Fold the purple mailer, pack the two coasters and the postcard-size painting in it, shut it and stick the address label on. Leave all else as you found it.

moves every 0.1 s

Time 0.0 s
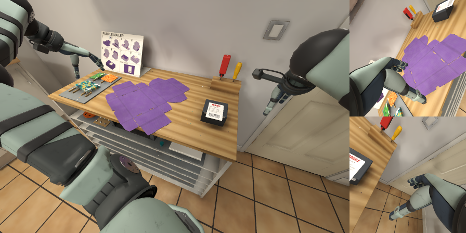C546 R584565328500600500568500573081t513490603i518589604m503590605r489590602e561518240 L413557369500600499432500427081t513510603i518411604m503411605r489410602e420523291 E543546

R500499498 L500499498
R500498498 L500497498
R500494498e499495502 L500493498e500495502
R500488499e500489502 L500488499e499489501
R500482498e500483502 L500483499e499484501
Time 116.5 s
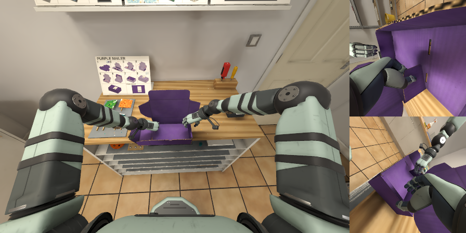C550 R526640352499599516400500496042t512512604i518567605m504567605r490567602e576547302 L469657360495576565402483513000t517466604i517456606m504461602r490463600e430555304 E500550

Ri500507500
hold
R500500501
L500500500500500500500
R500500500
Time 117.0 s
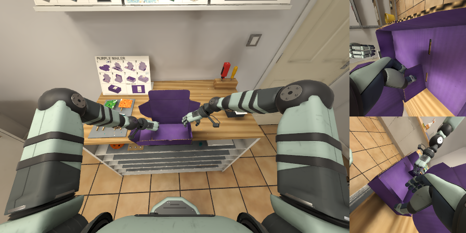C550 R526640351499599514400499496052t512507604i518572605m504572605r490572602e576546301 L469656360495576565402482513000t518465604i517456606m504460603r490463600e430554303 E500550

hold
hold
hold
L500499499
hold
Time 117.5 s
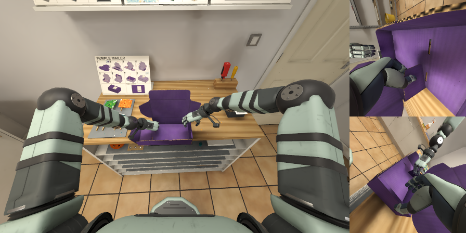C550 R526639351499599514400499496053t512507604i518572605m503572605r490572602e576546300 L469656359495576565402482513000t518465603i517455606m504460603r490463600e430554303 E500550

Lt500469481i499523487m500506496
hold
R497500498t500499500i500501500m500501500r500502500 Lt499476487i499518491m499505497
R481500499498500500500t500495500i500505500m500505500r500505500 Lt499491497i500506498m499502499
R464500499496500500500t500494500i500507500m500507500r500507500 L500497499t500501500i500499500m500499500r500499500
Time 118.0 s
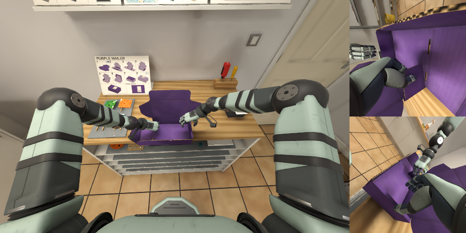C550 R520640351499599512400499496058t512504604i518575605m503574605r490575602e573546301 L469656359495576565402482513000t518466604i517454606m504459603r490463600e429554303 E500550

R457504501496500500500i500505500 L499486497498501500500t500501500i500499500m501499500
R460510502496500500500 L498472495497500499500t500501500i500499500m500499500r500498500
R473523502496500501500 L493463494494497495500i500499500m500499500r500498500
R487535500496500501500 L485462494490493491500t499502500i500497500m500497500r500496500
R496542499495500501500 L471474492488491488500t497506499i500493499m500492500r499491501
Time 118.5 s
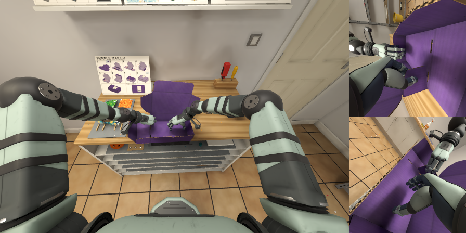C550 R505649352498600504400498496065t512501604i518578605m503579605r490579602e562558307 L466642357498582558401491509002t518469604i517453606m505456604r490459600e425543297 E500550

R499541500496500501500 L461490491488491488500t495509499i500492499m499490501r499485501
R499532499498500500500 L462509495488491488500t494509500i500494500r500486501
R500520499 L470525501488492489500t497503500r500492501
R501513499 L483538506491494492500t499499501m499498501r500498501
R502510499 L497540509496497496500i501501500
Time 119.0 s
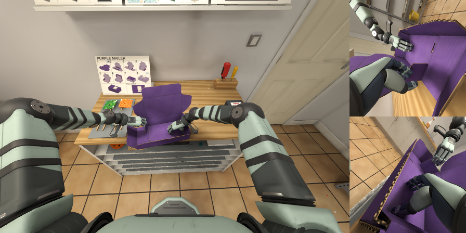C550 R505664353498600501400498496067t513498604i518578605m503578605r490579602e559571309 L450652357509592539401513493018t513477604i517445606m504446605r489444602e412555295 E500550

R503513498 L513526502499499498500r500501500
R504516498 L526510494
L531501490e508495503
Rt498504501 L531499492
Rt498504501m499502501 L532500500
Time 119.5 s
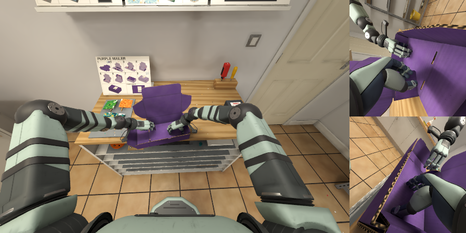C550 R504664354499600501400499495068t514497604i518578605m504578604r490579602e558572311 L463656355510592539401514493017t513476605i518446606m503446605r489446602e415560300 E500550

Rt498505501 L534500509
Rt497506501 L529501516
Ri500501500 L521501519
Rt497507501m499503502 L514500519
L508496515499499500500t499500500
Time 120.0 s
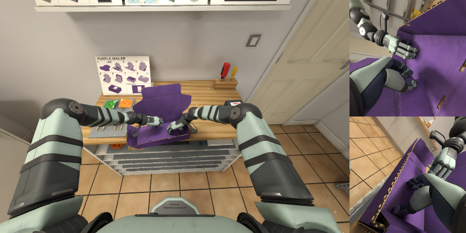C550 R504664354499600501400499495068t514498604i518579605m504578605r490579602e557572310 L475656363510592539401514493017t513476605i518446606m503446605r489445602e424563304 E500550

Rt496507501 L501480501496498499500
Rt496508501 L493463486494497498500
Rm498503501 L486462472492497497500
Rt496508500m498503501 L483472464492497496500
R504517498t496508500 L481486458492497496500e472479476
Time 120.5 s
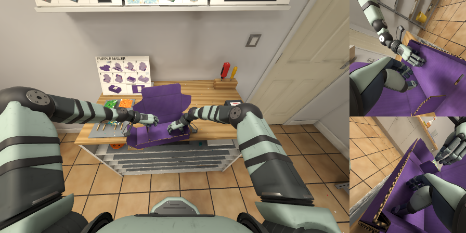C550 R504663354499600501400499495067t513499604i518579605m503579605r490579602e558572311 L468641350513595528403517485017t512476605i518446606m503446605r489445602e417548297 E500550

L480497455491497497500e472487477
L479501454491497497500
Rt496509500 L479503455492497497500
Rt496509501 L480509456492497497500
Rt495509501 L482518462491497497500
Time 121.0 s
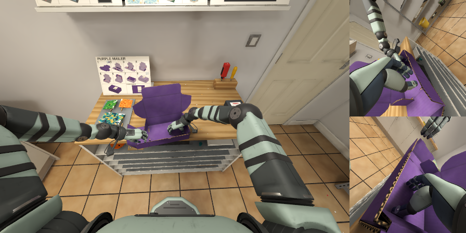C550 R504664354498600501400499495067t513499604i518579605m503579605r490579602e558572311 L457643324517597515405520476017t512476605i518446606m503446605r489445602e403543285 E500550

Rt495509501 L487533477491497497500
Rt495510501 L492542494492498497500
L489530513495500498500
L481522525495503502500r500500502
L484519536495505503500r500502503
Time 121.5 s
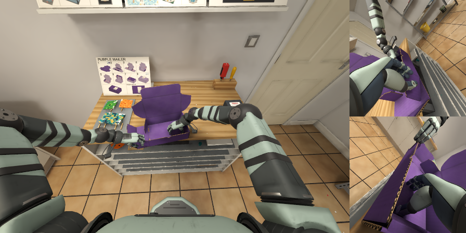C550 R504664355498600502400499496066t510501605i518579605m501581606r490579602e557573313 L452651328523597510406525478017t512476605i518446606m503446605r490440599e399554289 E500550

Rt498508500 L492519541495506503500r500505503
Rt500506500i500499500m502502500 L505520539494507504500r499507504
Rt501507500i500496500m502499500 L516519536495507504500r499510504
Rt502511501i500493501m502497500 L523519527495507504500r498512503
Rt501509501i500496500m501497500 L528517515495507504500r499511502
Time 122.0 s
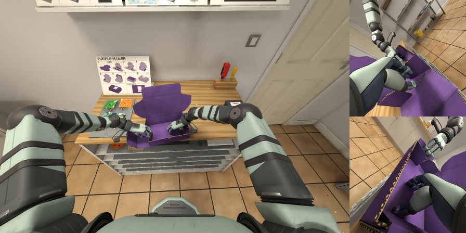C550 R504663354499600501400499495066t514498604i519575606m504579605r490579602e558572311 L461656342523597502403523492017t512476605i518446606m503446605r490444604e410562297 E500550

Rt500508501i499499500 L533502506499506502500m500499500r500504499
Rt498508501i499501500 L532498495500504501500r500500498
Rt498506501m499500501 L527499487
L521500485i499499500
Rt499504501i499502500 L515501485r500499500
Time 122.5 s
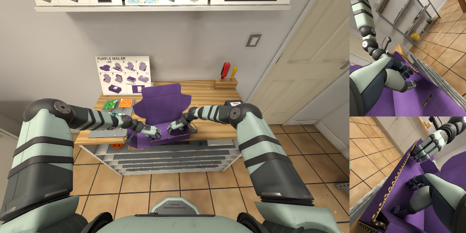C550 R504663354498600501400499495066t514498604i519575605m504578605r490579602e558572311 L474656337521598501402521497017t512476605i517448605m503446605r489446602e418561302 E500550

Rm500501500 L510500488
L507501491i501496500e498499499
Li501494501
Rt498505501 L503501497i501493501
R505516498499501501500 Li501492501
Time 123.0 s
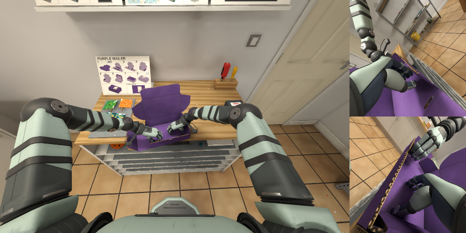C550 R504664354499600501400499495068t514497604i519576605m504579605r490579602e558572310 L476656335521598501402521496016t512476605i517449604m503446605r489445602e418559301 E500550

Ri499502500 L502497498t500501500i502491501m500499500r500499500
R505516498499501500500t498506501i499501500m499500501 L494477499t500505500i502487501m500495500r500495500
R506516498499501499500t498508501i499500500 L484457498500500499500t500508500i503483501m500492500r500492500
Rt498509501i499499501m499499501 L468462490501496494500t500510500i502482500m500490500r500490500
Rt499511501i499496501m499497501 L456478480501492488500t500511500i500489500m500489500r500489500
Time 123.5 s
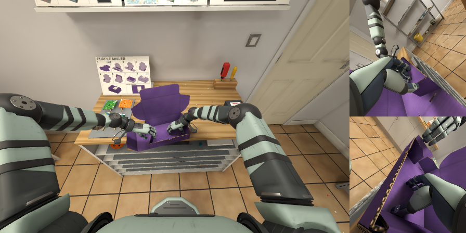C550 R504664354499600501400499495068t514499605i518578606m504581605r490579602e556572311 L465642331527596503404527492039t512484605i519429605m503436605r489436602e409550294 E500550

Rt499513501i499494501 L451494473502490483500t500509500i499498500r500492500
Rt499517500i499492500m499494500 L451505470502489482500
Rt499520500i499490500 L453517470502488481500i499503500
Rt499521500m499494500 L460526474502488482500
Rt499519501i499492501m500496501 L476532485501491486500
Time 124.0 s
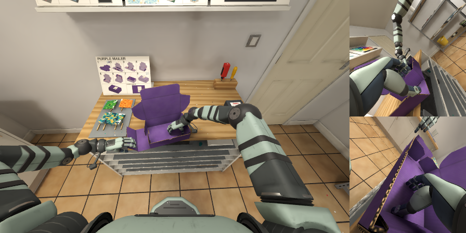C550 R504664354499600501400499496066t514499604i518578605m503578604r490579602e558573311 L442648317555582516422558476049t512491605i518430605m503430605r489430602e386565272 E500550

Rt499514501i499494501m500498501 L491534496501493490500i500501500
Rt499510501i499496501m500499501 L499534501501493491500
Rt499509501i499497500 L500534501501493491500
L500537501501494492500
Rt499510501i499496500 L502539501501495493500
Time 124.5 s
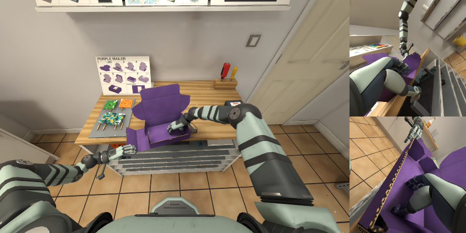C550 R504664354499600501400499496066t514499605i519577606m504578605r490579602e558572311 L442666317566571525436571469049t512491605i518430605m503430605r489430602e387592271 E500550

L503539501501495493500
Rt499509500i499497500 L503527500500496495500
Rt499508500i499498500 L501515499
Rt499507500m500500501 Lm499509500r500507501
Rt499506501 Lm500511500r500509501
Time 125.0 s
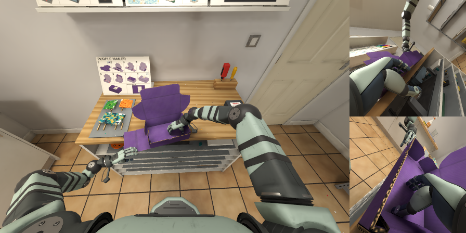C550 R504664355499600501400499496066t514499604i518577605m503578605r490579602e557573311 L442673317570564531444577469053t512492605i518430605m504422605r489423602e392608269 E500550

R504516498t499504501i500499500m500501501 Lm500513500r501511500
L503501496m500514500r501512500e492489499
Ri499500500 L505490491t500501500i500501500m499505501r501505501e484474497
Rt499503500 L505480489498501507500t500497500i500504500m500499500r500499500e477456493
Ri499501500 L505471491502501512500i500504500m500492500r500496500e474444486
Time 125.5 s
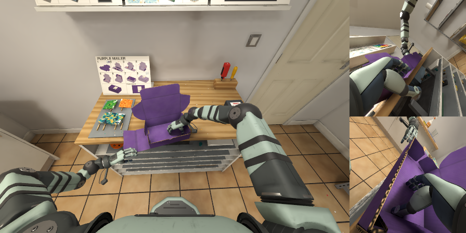C550 R504664354499600501400499496067t514498604i518577605m504578604r490579602e558572311 L443666314566569530438572468049t512491605i518432605m503426606r490427602e387598267 E500550

L506467491504501515500e475446473
L511466501505501517500t500497500m500497500r500498500e478455464
L516464513505502519500t501494499i500504499m500504499r500501500e486469467
L519462521506503521500t500500499i500501500m500502500r500502500e492479478
L519462525506503523500t500499500m500505500r500505500e497482494
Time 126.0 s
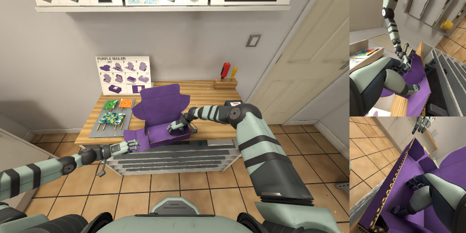C550 R504664354499600501400499496067t514498604i518578605m503578604r490579602e558572311 L449647319539584537416549477043t513486604i518436605m503426605r490426602e377577252 E500550

L518465530506502524500t500501500m500505500r500505500e504478512
L518470534506502524500i500499500m500505500r500505500
L516483540507502524500m500505500r500505500
L512499545507502523500t500498500i500501500m500501500r500504500
L510508547507501523500t501485498i500508499m500503499r500503500
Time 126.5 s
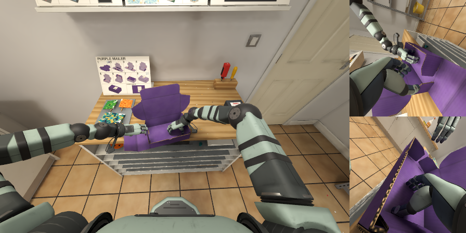C550 R504664354499600501400499496067t514499604i518578605m504578604r490579602e557572311 L455638339501588548402509485039t513486604i518435605m503432605r490433602e385562270 E500550

L510512548507501523500t500501500i500499500m500502500
L508509535505501517500t500504500i500498500m500503500
L504505515502501508500
R504516497 Lm500501500
hold
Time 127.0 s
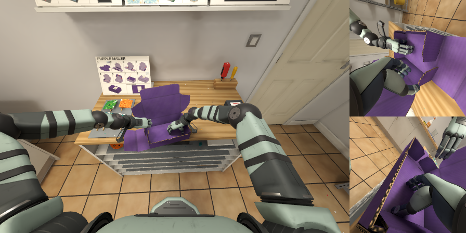C550 R504664354499600501400499496067t514499604i518578605m504578604r490579602e557572311 L456641351484583553401490486039t513487604i518435605m503435605r490434602e397556285 E500550

hold
hold
L501501502
L502502503
L502502504
hold
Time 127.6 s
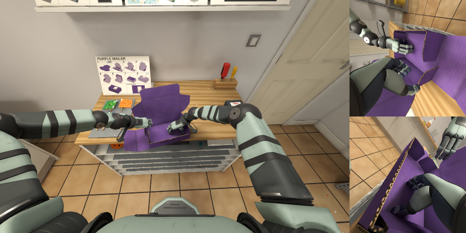C550 R504664354499600501400499496067t514498604i518578605m504578604r490579602e557572311 L457641352485583553401490486039t513487604i518435605m503435605r490434602e398556286 E500550

hold
L501510504500499500500t500499500r500501500
L501518507501499499500t500496500i500504500m500504500r500504500
L500521508501499499500t500495500m500505500r500505500
L500522508500498500500i500504500r500505500
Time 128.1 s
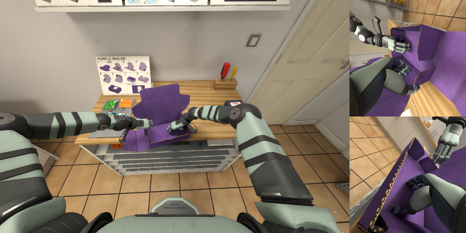C550 R504664354499600501400499496067t514498604i518578605m504578604r490579602e557572311 L457646353485583554401492485036t513485604i518437605m504437605r490436602e399560289 E500550

L500522507500498500500t500496500i500503500m500503500r500504500e504516507
L500520507500499499500t500492499i500504500r500502500
L500512505t500501500i500501500
Lt500499500i500501500
Lt500502501
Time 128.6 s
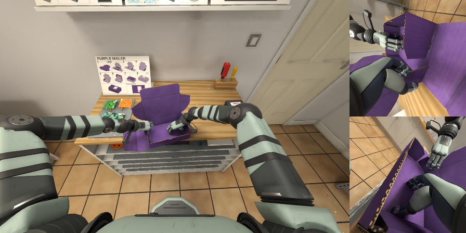C550 R504663354499600501400499496067t514498604i518578605m504578604r490579602e557572310 L457655356485583554402493483026t513480604i518441605m504441605r490441602e401565291 E500550

Li500501500m500501500r500502500
Lt500497500i500504500m500505500r500505500
Lt500495500r500505500
Lt500495500i500504500m500505500r500505500
Lt500496500i500504500m500505500r500505500
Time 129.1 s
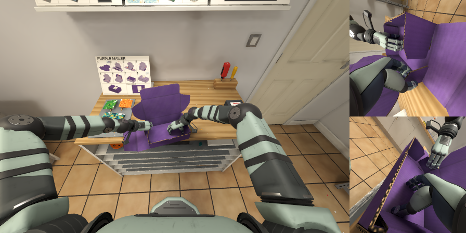C550 R504663354499600501400499496067t514498604i518578605m504578604r490579602e557572311 L457655356485583554402493483018t513476604i518445605m504445605r490446602e401565291 E500550

Lt500496500i500504500m500505500r500505500
Lt500496500i500504500m500505500r500505500
Lt500495500i500505500m500505500r500505500
Lt500495500i500505500m500505500r500505500
Lt500495500i500505500m500505500r500505500
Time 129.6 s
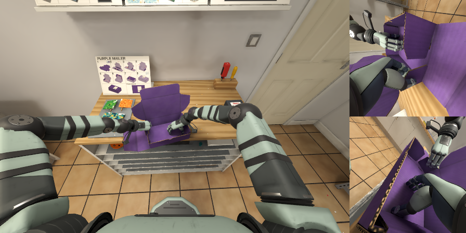C550 R504663354499600501400499496067t514498604i518578605m504578604r490579602e557572311 L456655356484583554402493483004t513470605i518453605m504454605r490454602e401565291 E500550

Lt500495500i500505500m500505500r500505500
Li500505500
Lt501487495i499506497m500503498r500503499
Lt503473486i499513493m500506495r501505498
Lt505464478i498518489m501509494r501506497
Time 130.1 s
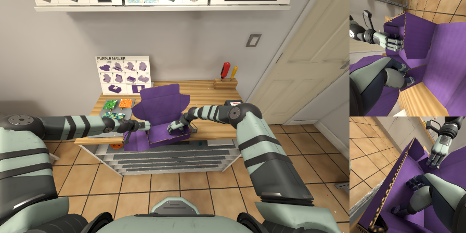C550 R504663354499600501400499496067t514498604i518578605m504578604r490579602e557572311 L456655356484583554402493483000t513467604i518456605m503456605r489457603e401565291 E500550

Lt505467479m501510494r501507497
Lt504467480i496519490m501511495
hold
Li498520489m499511494
Lr502507497
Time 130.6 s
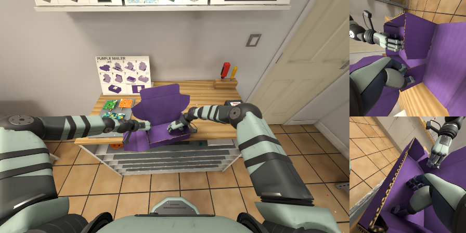C550 R504663354499600501400499496067t514498604i518578605m504578604r490579602e557572310 L457655356485583554402493483000t513466604i517456605m504456605r489457603e401565291 E500550

L500502499502499501500
L500503498503499501500
L500504497503499501500
L500505496503500501500
L500506497
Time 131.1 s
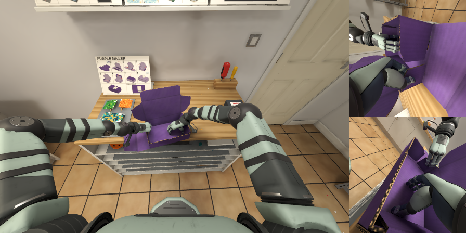C550 R504663354499600501400499496067t514498604i518578605m504578604r490579602e557572310 L457656355484580558402492483000t512466604i517456605m502457605r490458603e400566291 E500550

L500508499
L499510500
L498512500
hold
hold
L497511501
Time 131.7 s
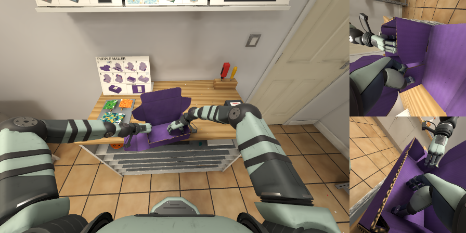C550 R504664355499600501400499496067t514499604i518578605m503578604r490579602e557572311 L458657356484579559402493483000t512466604i517456605m502457604r490458602e401568292 E500550

hold
R503511498
R502507498
R501502499
R500497499500501500500t500506501i500497501r500497500
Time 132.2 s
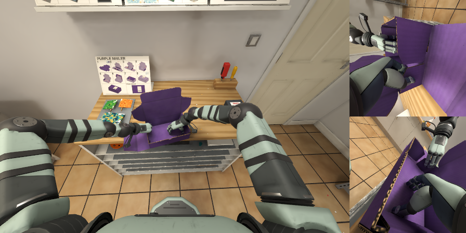C550 R504663354499600500400499496066t513500604i517578605m503579605r490579602e557572310 L458656355484579559402493483000t512466604i517456605m502458604r490459602e400567291 E500550

R498491499502510500500t500512501i500493501m501498501
R497486500504520499500t501519499i500488500m500495500r500494500 L494511499499499501500
R499484499505525499500t501529495i500483498m500491499e512472496
R501484498506528498500t502531491i500480496m500487498r500494500e511474495 L495511500
R504485498506530497500t499490501i500503500m500495500
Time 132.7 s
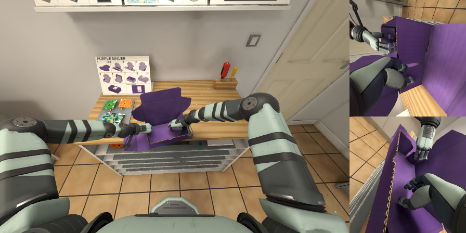C550 R503657353502600508405500532021t514530601i517559604m503570605r490572602e562559308 L458657355484579559402493483000t512466604i517456605m502458604r490459602e400568291 E500550

R507486497506529496500t499482503i500507501m500496500r500494500
R508487498504528494500m500499501
R509489498501526491500t499494500i500501500m500497500r500496500
R509491497494518486500t500498500m500499500r500499500
R510493497488510483500t500498500i500501500m500501500r500501500
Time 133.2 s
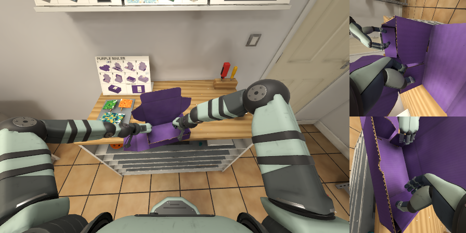C550 R509650351521598506431511572039t513514604i517565605m503565605r490566602e555547305 L458656355484579559402493483000t512466604i517456605m502458604r490459602e400567291 E500550

R506494499486504484500t500495500i500505500m500505500r500504500
R502495499486500487500r500504500
R500498499491499493500
R500500500
hold
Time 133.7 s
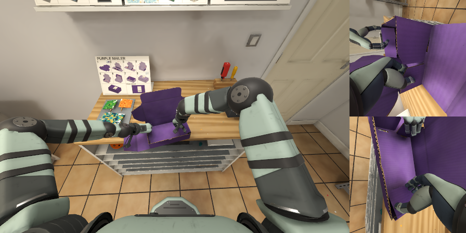C550 R511647350539591487438536570048t513509604i517570605m503570605r490570602e546546304 L458656355484579559402493483000t512466604i517456605m502458604r490459602e401567291 E500550

hold
hold
R504500502499491501500t500499500i500501500r500501500
R508499504498480503500
R510499505497473506500t500497500i500503500m500503500r500503500
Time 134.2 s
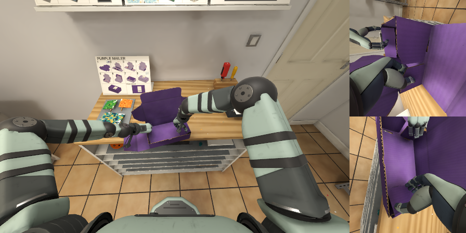C550 R513647351538592492428535559049t513508604i517571605m503570605r490571602e549546304 L458656355484579559402493483000t512466604i517456605m502458604r490459602e401567291 E500550

R510500507497470507500t500499500i500501500m500501500r500501500
R509501508496469508500t500497500i500502500m500503500r500503500
R508502509496469509500t500499500i500500501m500501500r500501500
R507504510496469511500i500500501
R505505510496471513500t500503500i500497500m500498500r500498500
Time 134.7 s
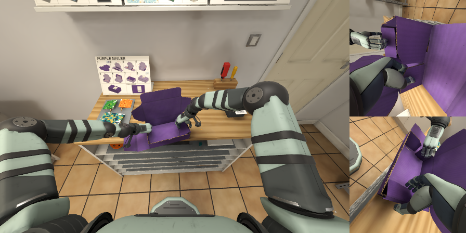C550 R517648355524597504403523506054t512506604i517573606m503573605r490573602e559551307 L458656355484579559402493483000t512466604i517456605m502458604r490459602e400567291 E500550

R504505508498477513500t500506500i500494499m500495500r500495500
R502505505500484512500t500506500i500492499r500495500
R500505504501487512500t500506500i500496500m500495500r500495500
R500504504502488511500i500497500m500495500r500495500
R500503503501492507500t500504500i500498500m500499500
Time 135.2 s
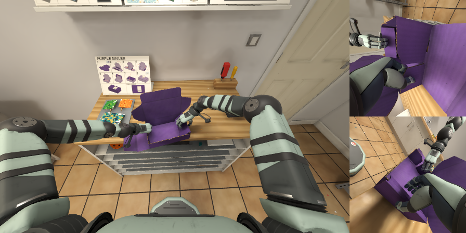C550 R518650358499600508404502473040t513513604i517565605m503566605r490567602e565564309 L458656355484579559402493483000t512466604i517456605m502458604r490459602e400567291 E500550

Rt501515498i500491499m500496500
Rt500500501i501500500m500500501
Ri500502500m500499500
R498502500502500500500t500497501i500500501m500499500r500499500
R499509501509500502500i500496501m500495500r500495500
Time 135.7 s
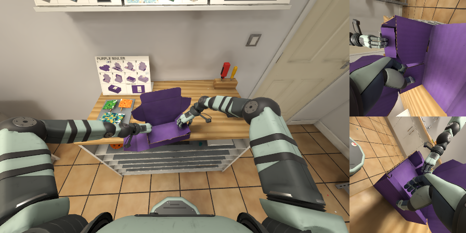C550 R517651358497600509404500471036t513516605i518563605m503564605r490565602e565565309 L458656355484579559402493483000t512466604i517456605m502458604r490459602e400567291 E500550

R499516503517500505500i500495500
R500518506517501505500i500499500m500495500r500495500e512506499
R501518508513501504500m500495500r500496500
R501518509511500503500m500495500r500496500
R502516508510500503500t500505499i500496499m500499499r500495500
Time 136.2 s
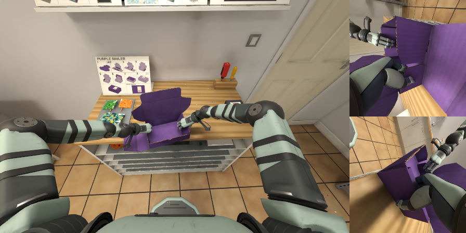C550 R517659362489593535404499471031t513516605i518561606m503558606r490557602e569569309 L458657355484579559402493483000t512466604i517456605m502458604r490459602e400568291 E500550

R502510506507500502500t501517496i500490498m500496498
Rt502529490i499483495m500493497
R502502502t504533485i499479493m500490497r500495499
R501501501t503527487r500494498
R499499500t504526488i500481493m501490497r500494498
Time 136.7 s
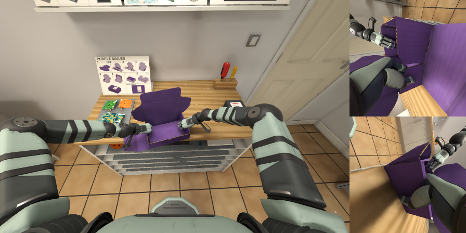C550 R518662364487590541404499471010t513530602i517553604m503553604r489552602e570571309 L458657355484579559402493483000t512466604i517456605m502458604r490459602e400568291 E500550

R499497500i500481493m501490497r501494498
R499496500t504526487
R500497500t504528486i497482493m500490497
hold
hold
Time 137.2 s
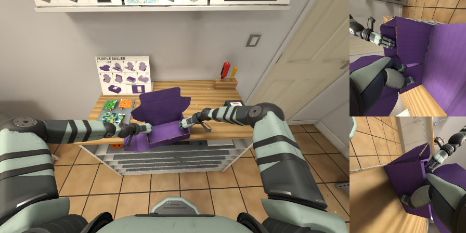C550 R518661364487591540404500471007t513531602i516551605m504551605r490551601e571570308 L458657355484579559402493483000t512466604i517456605m502458604r490459602e400568291 E500550

R499499501
hold
R499500501t505525487i502484493r500496499
R500505500t504521490i502486494m500492496r500497499
R501510499t503518493i502488496m500493497
R501511499t503516494i501489496m500494497
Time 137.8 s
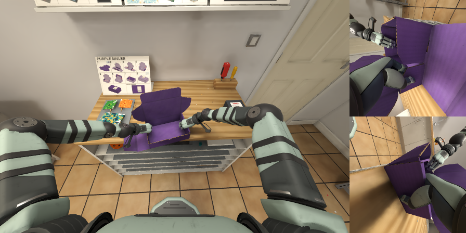C550 R518662364487590541405499470008t513530603i516550605m503550605r490550601e571571309 L458657355484579559402493483000t512466604i517456605m502458604r490459602e400568291 E500550

R501512499t503515495i501490497m500495498r500498500
R501516499t503514495i500491497
R501518499t502514495m501496499r500499500
R502518499t502514495i500492497m501497499 L496511500
Rt502514495
